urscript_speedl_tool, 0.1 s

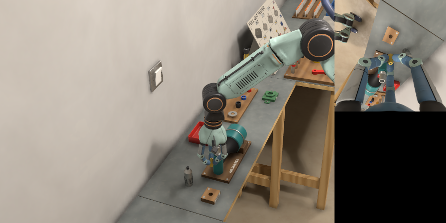R 71 1013 1245, -5 100 2, -86 -6 51, 9, tips 0 -12 146, 12 7 146, -11 6 146. Base. Camera 1983, -4 54 84, 100 8 0

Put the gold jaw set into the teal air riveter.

speedl(in_tool([-0.150, 0.033, -0.131, -0.22, 0.05, -0.19]), a=5)
rq_move(255)
set_thumb([0.000, 0.012, -0.005])
set_index([-0.008, -0.017, -0.005])
set_middle([0.014, -0.009, -0.006])
set_base([0.000, 0.000, 0.00])
